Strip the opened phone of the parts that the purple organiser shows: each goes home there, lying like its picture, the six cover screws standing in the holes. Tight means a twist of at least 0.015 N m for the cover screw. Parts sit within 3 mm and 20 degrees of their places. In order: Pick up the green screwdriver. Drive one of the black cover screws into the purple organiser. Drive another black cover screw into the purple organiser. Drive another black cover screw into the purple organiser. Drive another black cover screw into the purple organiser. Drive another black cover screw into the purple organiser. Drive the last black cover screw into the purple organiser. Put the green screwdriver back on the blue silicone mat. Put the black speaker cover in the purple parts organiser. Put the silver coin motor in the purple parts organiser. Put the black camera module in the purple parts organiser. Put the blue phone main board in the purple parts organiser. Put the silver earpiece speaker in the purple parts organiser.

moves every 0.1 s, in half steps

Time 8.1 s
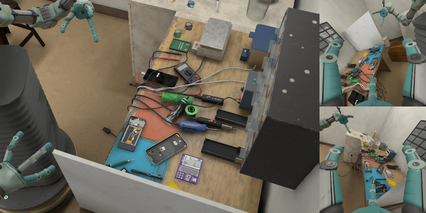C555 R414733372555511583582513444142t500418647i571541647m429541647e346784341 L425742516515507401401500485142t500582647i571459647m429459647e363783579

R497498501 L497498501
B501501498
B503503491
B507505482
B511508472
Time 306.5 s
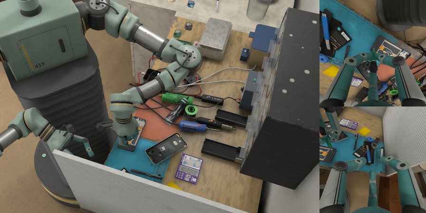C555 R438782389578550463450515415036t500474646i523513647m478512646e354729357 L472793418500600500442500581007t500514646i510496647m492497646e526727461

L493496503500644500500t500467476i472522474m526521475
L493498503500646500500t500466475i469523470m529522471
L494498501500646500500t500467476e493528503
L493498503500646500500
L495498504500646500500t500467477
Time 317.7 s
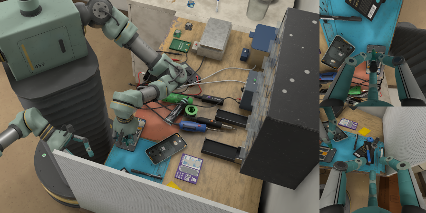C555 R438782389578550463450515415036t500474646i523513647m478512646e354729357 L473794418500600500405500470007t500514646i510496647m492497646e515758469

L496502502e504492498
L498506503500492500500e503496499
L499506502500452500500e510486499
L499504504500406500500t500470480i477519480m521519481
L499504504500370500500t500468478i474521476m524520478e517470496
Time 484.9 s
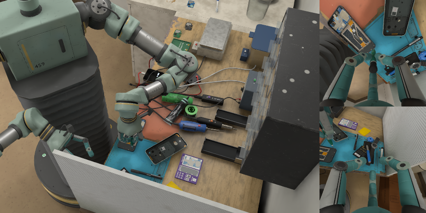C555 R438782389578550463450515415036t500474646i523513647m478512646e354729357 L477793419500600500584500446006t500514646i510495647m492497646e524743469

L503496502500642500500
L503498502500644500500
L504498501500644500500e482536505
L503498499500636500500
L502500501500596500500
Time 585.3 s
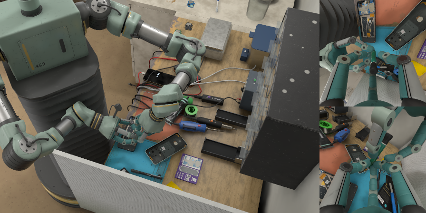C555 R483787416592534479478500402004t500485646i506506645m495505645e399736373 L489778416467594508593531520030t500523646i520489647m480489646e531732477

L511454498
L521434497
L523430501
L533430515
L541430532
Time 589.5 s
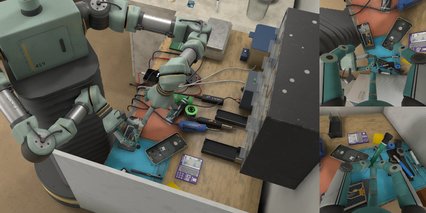C555 R479792412564556447424537447004t500485646i506506645m495505645e406746384 L498762430475597507597525496096t500561647i546474646m452473647e536721489

R485512490547568502500 L476516518493524493500t500492500i489506498m510506500
R487512491547566502500 L476516515493524493500t500492500i489506494m510506497
R486512489547566502500 L476518515492524495500t500492500i490506491m510506493
R488512490548566503500 L476518515492524495500t500491500i489507488m510506489
R486512489548568503500 L476516518493524493500t500490498i490506492m511506489
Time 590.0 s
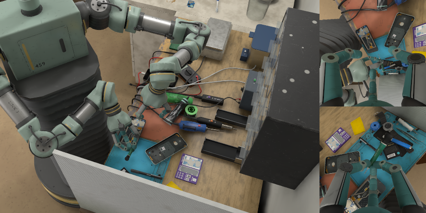C555 R476796410539574445411545498004t500485646i506506645m495505645e404760393 L494766433480598505596520479066t500550647i531482638m467481641e535725490

R488512490548568503500e515502514 L476516518491524492500t500488493i490505495m510506492
R486512489547568502500e521462483 L476516518491524492500t500488489i491505498m510505496
R485510486547566502500e520446465 L475518517493522493500t500488488i488507499m508505498
R485510486548566503500 L477516516493522493500t500489492i490506499m511506499
R484512485548568503500 L476516515493524493500t500492496i495503500m510506500
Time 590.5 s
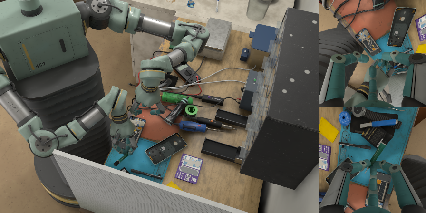C555 R473800408511593465426532560004t500485646i506506645m495505645e407756392 L489771437487599502591513460028t500529633i515492633m482490633e535728491

R484514485548568503500 L477516516493524493500t500494499i496502500m504502500
R484516485548568503500 L476516518493524493500t500495500i498501500m504502500
R484524485547564502500 L476516518493524493500t500495500
R486532489542558501500e474528500 L475516517491524492500t500493500
R489538491529540500500 L475516517493524493500t500494500
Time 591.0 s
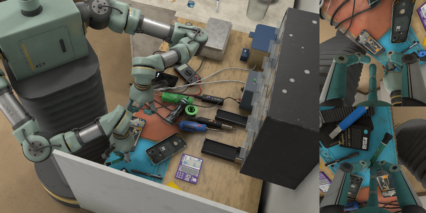C555 R470805405500600496463504593004t500485646i506506645m495505645e403756389 L485775440493600498583505444017t500521633i512493633m487493633e534732492

R493540496516522501500 L476516518493522493500t500494500
R496536499 L477516516492522495500t500495500
R497530501 L482512512493518496500t500497499i496502498m504502498
L488508507t500499500i500501500m501500500
R497506501 Lt500499500i501500500m499500500
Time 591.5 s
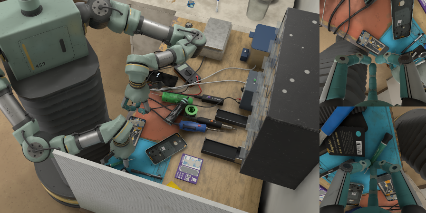C555 R469812405499600500469500595004t500485646i506506645m495505645e401762391 L482778442495600494575500434010t500515632i511494632m490494632e533736493

Li502499501m498499501
Lt500499500
L497496501
hold
R497498501
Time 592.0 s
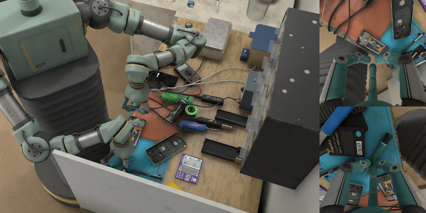C555 R469813405500600500469500595004t500485646i506506645m495505645e401762392 L482778442495600494575500434012t500514633i512493633m488493633e533736493

R497502501
R497506501499498497500
hold
R497504501
hold
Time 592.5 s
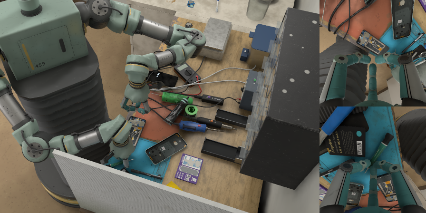C555 R469813405501600500468501595004t500486645i506506645m495505645e400762392 L482778442495600494575500434012t500514633i512493633m488493633e533736493

hold
Rt500509495i490492493m511492492
Rt500502499i498498498m503498498
Rt500499500i501500500m499500500
Rt500498500i502501500m498501500
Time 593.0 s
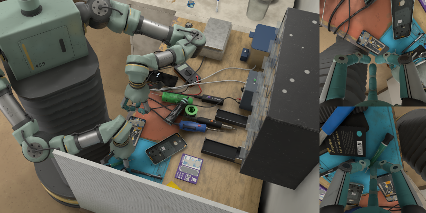C555 R469813405501600500468501595007t500484646i507507645m494506645e400762392 L482778442495600495575500434012t500514633i512493633m488493633e532736493

Rt500497500i503502500m497502500
Rt500496500i506503500m494503500
Rt500495501i508503502m489505501
Rt500494501i508502502m490504501
Rt500496501m494502501
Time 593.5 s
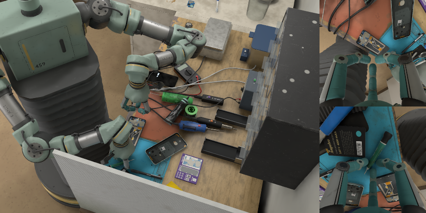C555 R469814405501600500468500595021t500479646i514510646m485510646e400763392 L482778442495600495575500434012t500514633i512493633m488493633e533736493

Rt500496501i503500501
Rt500500501
Rt500506498i493495497m507495497
Rt500513495i485491492m515491492
Rt500516493i481489489m519489489
Rt500498502i507503503m494503503
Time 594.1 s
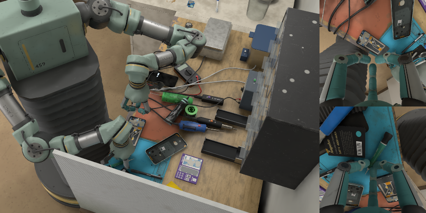C555 R469814405501600500468500595007t500484644i507506642m493505642e400763392 L482778442495600495575500434012t500514633i512493633m488493633e533736493

R497494501t500496503i513505506m487505506
R497486501t500495503i515505506m487506506
R497472501m493503502
R497448501t500499500i501500500m499501500
R497426501t500501499i498499499
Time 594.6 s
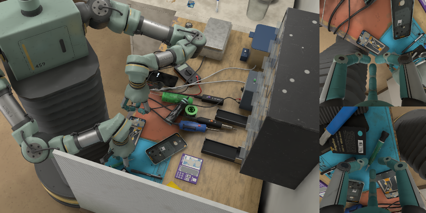C555 R469809405501600500468501595027t500479647i520511648m482510647e401761390 L482778442495600495575500434012t500514633i512493633m488493633e533736493

R497410501i497499499e518444469
R496408502e521438468
R496434502e516456479
R497464501
hold
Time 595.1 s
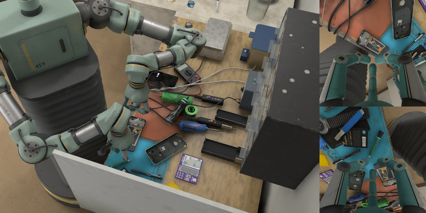C555 R469795405501600500468501595025t500480646i518510647m482510647e403750384 L482778442495600495575500434012t500514633i512493633m488493633e532736493

hold
hold
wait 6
Rt500491504i507504503m493504503
Rt500471506i525514505m476514505
Rt500455504i538522503m458524503
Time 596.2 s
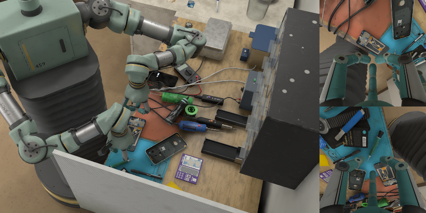C555 R469795405501600500468500595055t500463652i530517651m470518651e403750384 L482778442495600495575500434012t500514633i512493633m488493633e533736493

Rt500451498i540523499m455526498
Rt500466495i533519495m467519495
Rt500480495i521512495
Rt500490497m493504497
hold
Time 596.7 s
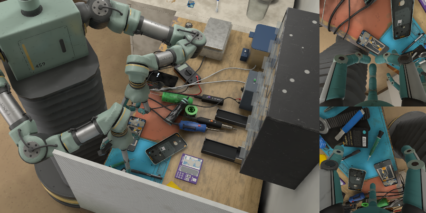C555 R469795405501600500468500595142t500418647i570540647m430541647e403750384 L482778442495600495575500434012t500514633i512493633m488493633e533736493

hold
R496500507500496500500t500506500i497498500m503498500 L488532500498504499500
R497502512500490500500t500513500i490494500m510494500 L479566499497506498500e475568510
R496504517500484500500t500512500 L471594500495508497500e460596517
R498504518500484500500t500510499i491495499m509495499 L471598500495508497500
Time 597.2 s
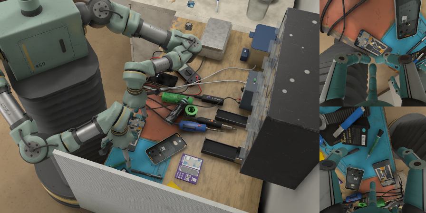C555 R469796407501600500462500593126t500429647i561535647m439535647e404751385 L479789442496600493573498431012t500514633i512493633m488493633e529745494

R495506518500484500500t500507499i492495499m508495499 L469598499495508497500
R495506518500484500500t500506500i491495500m509495500 L471596500495508497500
R496506517500484500500t500505500i490495500m510494500 L476586501495506497500
R498504518500484500500t500506500i490494500m510494500 L483570501e458560532
R498504518500484500500t500507500i490494500m510494500 L491554499e465544528
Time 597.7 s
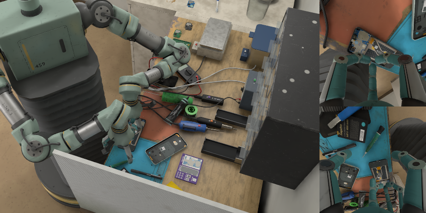C555 R469797410500600500452500588099t500439647i548528647m452528647e404753387 L474808442497600490569495428012t500514633i512493633m488493633e520762500

R498504518500482500500t500508500i490494500m510494500 L496542499e473534523
R496504517500482500500t500508500i490494497m510494497 L497534501
R496506517500482500500t500508500i490494494m510494494 L497528501
R496504517500484500500t500509500i490494490m510494490 L497520501
R496504517498484499500t500508500i489494488m511494488 L498514499
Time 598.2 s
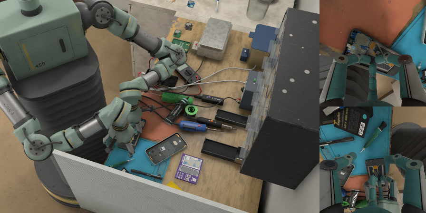C555 R469799414500600500441500581066t500451647i532518639m468518639e405755389 L474815442497599490569495428012t500514633i512493633m488493633e515767504

R496504517498484499500t500512494i496498494m504498494 L497512501
R497504519500484500500t500512490i497498495m504498495 L497512501
R498506518500484500500t500512488i498499498m502499498 L497514501
R499506516500486500500t500511493i496498497m504498497 L497514501
R497504512500488500500t500513498i485492492m514492492 L497514498i502498504
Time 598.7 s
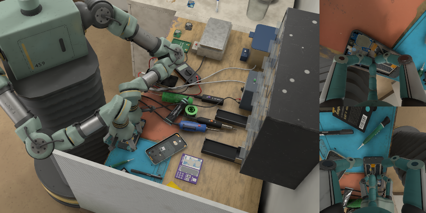C555 R469800417501600500432501574043t500469635i526515632m475513632e406756391 L474817443498599490569494428010t500514632i510495628m488493632e514768505

Rt500498501i499500500m500502500 L498512496i503497506
Rt500498498 Li504496507
Rt500498497i504502503m497505503 Li504496508
Rt500501497i504502501m496506502 Li505495509
Ri502501501m497506502
Li506494510
Rm498506501 Li507493510
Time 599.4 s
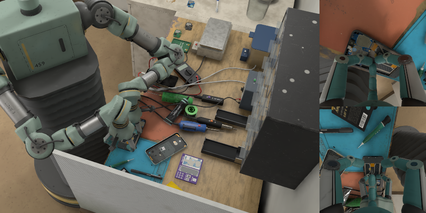C555 R469800417500600501431500573043t500470632i526515633m473513633e405757391 L474816443499599490569493428009t500514632i509496629m488493633e514768505

Rm498506501 Li508493511
Rm499506500 Li509492511
Rm499506500 Li510492512
R497502505 Li510491512
R494516501m500505500e494520513 Li511491512
R493532496 Li512490512
R492546497 Li513490512
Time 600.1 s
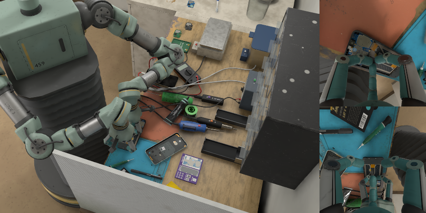C555 R469802416500600502432499573046t500470632i526515633m472517633e405758392 L474816443499599489569493428009t500514632i509496630m488493633e514768505

R494554501 Li514489513
R500548512m502502499 Li514489513
R504536512m501499499 Li515490513
R503528514m501496500
R501522513 Li515491512
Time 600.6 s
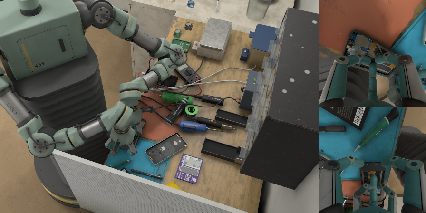C555 R469812418500600500431500572045t500470632i526515633m474517633e403765397 L475816442498600491569494428011t500514632i510493632m488493633e515767504

R501514510 Li516491511
Li516491511
hold
Li517491511
hold
hold
Li517492511
Li518492511
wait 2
R499504502 L496518502502500501500i518492511
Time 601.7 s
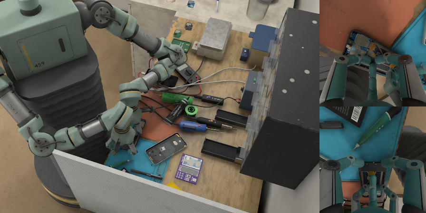C555 R469813419500600500431500572044t500470632i526515633m474515633e403766399 L474816442498600491569495428012t500514632i511493633m488493633e515767504

R499508502 L496518502504500501500
R499510502 L497520501506500499500
R499510502 L496520502507500497500i518492511
Re496510509 L498520503508500498500i518492511
R498504499 L496520502508500498500
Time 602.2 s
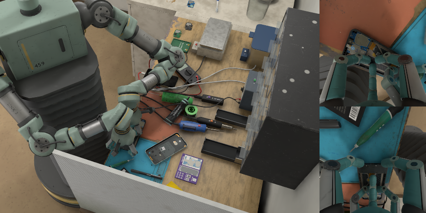C555 R469815419500600500431500572044t500470632i526515633m474515633e403767400 L474816441500600496569497428012t500514632i512493633m488493633e515767500

R500502500
L498518503
Li518493511
hold
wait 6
R499498502
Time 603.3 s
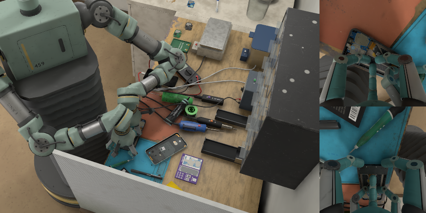C555 R469816419501600500431500572044t500470632i526515633m474515633e402768401 L474816441500600498569499428012t500514632i512493633m488493633e515767498

hold
R497500498 Li517493510
R498500496
R497500493
R498498492
R497498491
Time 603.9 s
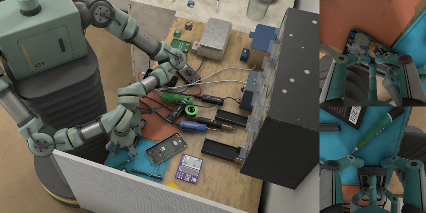C555 R469816418500600500431500572044t500470632i526515633m473516633e402768400 L474816441500600499569499428012t500514632i512493633m488493633e515767498

R497498491m500499499
Rm501498499
hold
Rm504497498
Li516494510
Rm505496498
hold
R498498496m506496498
Rm506495497
R498496496m507495497
hold
R499494494m508495497
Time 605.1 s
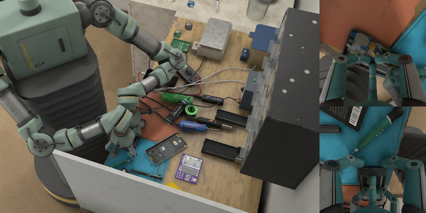C555 R469816418500600500431500572045t500470632i526515633m472516634e402768400 L474816441500600499569499428012t500514632i512493633m488493633e515767497

R499494494m508495496
hold
R499494494
Li515494510
Rm508495496
hold
Rm509495495
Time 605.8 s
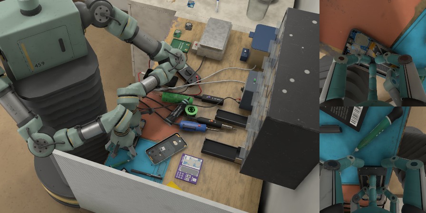C555 R469815418500600500431500572045t500470632i526515633m473515633e402768399 L474816441500600499569499428012t500514632i512493633m488493633e515767497

hold
Rm499501500 Li515495510
Rm495503503
Rm494504503
hold
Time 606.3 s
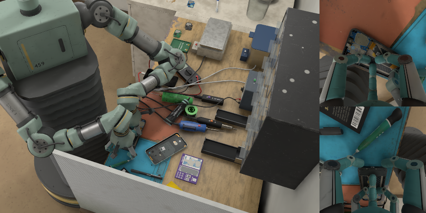C555 R469815417500600500431500572042t500470632i526515633m476514632e402768399 L474816441500600499569499428012t500514632i512493633m488493633e515767497

hold
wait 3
Li514495510
R498498503
R501498510
R503498514
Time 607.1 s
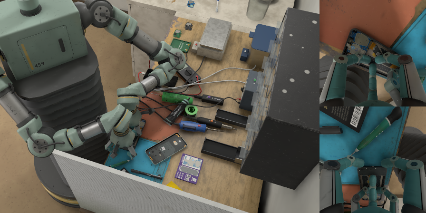C555 R468815417500600500431500572043t500470632i526515633m474515632e402768399 L474816441500600499569499428012t500514632i512493633m488493633e515767497

R505500515
R502502511
R500504507
R499504504m500500501
R498504499
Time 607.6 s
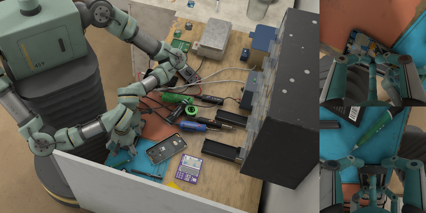C555 R469815419501600500431500572044t500470632i526515633m474515632e403768400 L474816442500600499569499428012t500514632i512494633m488493633e515767498

R498502496
R497500491
R497500491
R496498488
R496498488 Li515494510
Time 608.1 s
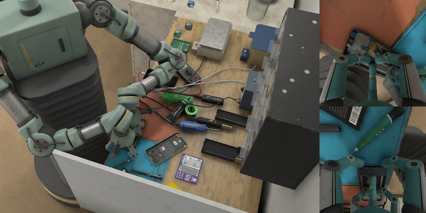C555 R469816418500600500431500572045t500470632i526515633m472516634e402768400 L474816442500600499569499428012t500514632i512494633m488493633e515767498

R494498487m502499499
R496500488
Rm505497498
Rm506496497 Li515493510
Rm507495497
Rm508495497
Rm509494496
Rm510494496
R495498492m510493496
Rm511493495
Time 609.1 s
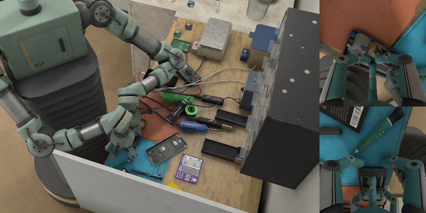C555 R468816417500600500431500572047t500470632i526515633m470517634e402768399 L474816441500600499569499428012t500514632i512493633m488493633e515767497

R495496492m512493495
Rm513493494
Rm513492494 Li516493510
R498496492m514492493
Rm515492493
hold
R498496489m515492492
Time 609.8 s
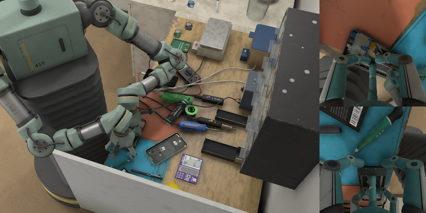C555 R469815418500600500431500572045t500470632i526515633m472516634e402768399 L474816441500600499569499428012t500514632i512493633m488493633e515767497

Rm515492492
hold
hold
Rm515492491
Li517494511
Rm516492491
hold
Rm516492490
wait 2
R496496488m515492491
Li517493511
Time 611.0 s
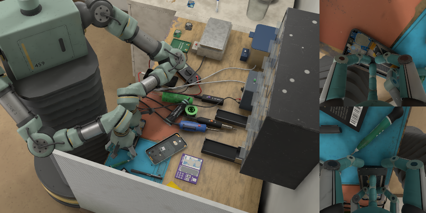C555 R469815418500600500431500572044t500470632i526515633m474515632e402768399 L474816441500600499569499428012t500514632i512493633m488493633e515767497

R496496488
R496496488
R496494488
hold
Rm514493491
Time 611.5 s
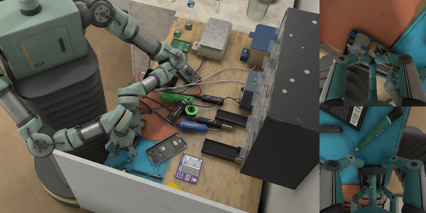C555 R469815418500600500431500572043t500470632i526515633m474515632e402767399 L474816441500600499569499428012t500514632i512493633m488493633e515767497

R497498493m506497497
Rm491505506
Rm488506508
Rm489505506
Rm494503503
